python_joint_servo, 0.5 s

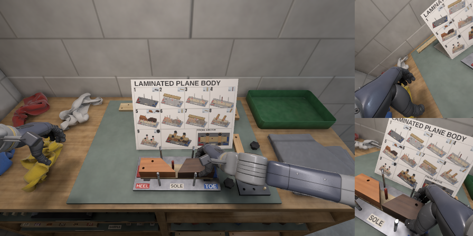R joints 58 71 -115 120 26 -51 89, 415 -82 80, -2 37 -93, 100 5 0, 49, tips 14 14 124, 20 79 125, 4 79 125, -12 78 122, -28 77 109. L joints 100 104 -96 118 85 -43 24, 402 378 204, 0 1 -100, -100 0 0, 66, tips 15 -6 124, 20 -87 125, 4 -88 125, -13 -88 122, -28 -90 109. Torso joints 641. Base. Head 0 46. Camera 112 1 643, 69 0 -72, 0 -100 0
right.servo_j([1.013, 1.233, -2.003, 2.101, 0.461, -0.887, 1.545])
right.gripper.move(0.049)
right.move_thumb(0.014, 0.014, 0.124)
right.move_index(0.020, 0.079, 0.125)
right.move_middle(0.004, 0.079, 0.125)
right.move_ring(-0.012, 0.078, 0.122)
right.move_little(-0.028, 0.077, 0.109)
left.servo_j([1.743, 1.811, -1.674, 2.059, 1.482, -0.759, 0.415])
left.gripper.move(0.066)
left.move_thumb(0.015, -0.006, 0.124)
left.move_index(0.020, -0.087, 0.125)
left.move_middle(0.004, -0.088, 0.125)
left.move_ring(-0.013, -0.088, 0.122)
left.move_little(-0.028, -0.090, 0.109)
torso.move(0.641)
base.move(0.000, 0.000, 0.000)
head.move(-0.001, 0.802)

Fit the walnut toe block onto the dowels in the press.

right.servo_j([1.017, 1.233, -2.003, 2.105, 0.462, -0.888, 1.544])
right.gripper.move(0.053)
right.move_thumb(0.015, 0.011, 0.124)
right.move_index(0.020, 0.081, 0.125)
right.move_middle(0.004, 0.081, 0.125)
right.move_ring(-0.012, 0.081, 0.122)
right.move_little(-0.028, 0.080, 0.109)
left.servo_j([1.745, 1.812, -1.672, 2.060, 1.483, -0.759, 0.413])
left.move_index(0.020, -0.088, 0.125)
left.move_ring(-0.013, -0.089, 0.122)
